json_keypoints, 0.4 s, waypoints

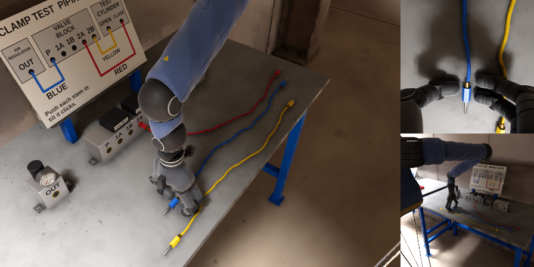R 649 14 2, -1 1 -100, -100 6 1, 24, tips 0 -24 158, 15 23 159, -15 22 160. Base. Camera 311 398 807, 38 -57 -73, -83 -55 -1
{"arm": {"points": [649.7, 13.6, 121.6, 670.7, 12.8, 1.4, 626.9, 15.6, 1.7], "thumb": [0.0, -23.9, 157.9], "index": [15.2, 22.7, 159.4], "middle": [-15.2, 22.5, 159.6]}, "base": [0.0, 0.0, 0.000]}

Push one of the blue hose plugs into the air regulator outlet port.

{"arm": {"points": [649.0, 13.3, 119.3, 668.3, 12.8, -0.8, 628.5, 15.3, -0.5], "thumb": [0.0, -21.0, 158.9], "index": [15.2, 19.5, 160.3], "middle": [-15.2, 18.3, 160.5]}, "base": [0.1, 0.0, 0.000]}
